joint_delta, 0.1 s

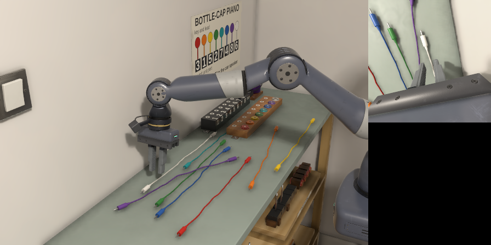R joints -26 62 33 9 80 -64, 637 319 864, 0 17 -99, 100 -2 0, 21. Torso joints 398. Base. Camera 30 1211 1467, 46 -80 -40, -87 -49 -2

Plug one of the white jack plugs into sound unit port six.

R506486517416538505500 B500500500
